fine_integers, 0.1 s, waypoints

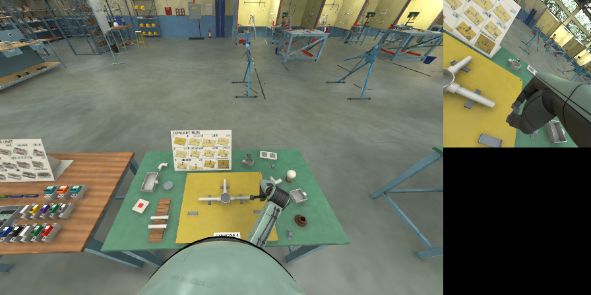R 518 -230 95, 0 -1 -100, 99 -15 0, 9, tips 20 36 148, 21 75 150, 8 54 76, -14 52 68. Base. Head 0 45. Camera 111 0 891, 71 0 -71, 0 -100 0
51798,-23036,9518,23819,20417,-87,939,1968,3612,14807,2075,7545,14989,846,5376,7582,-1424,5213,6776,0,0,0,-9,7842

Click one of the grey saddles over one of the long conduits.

53402,-16286,9567,22691,21701,86,0,2075,4564,14570,2204,6457,14692,839,5394,7634,-1428,5221,6777,38,0,0,9,7884
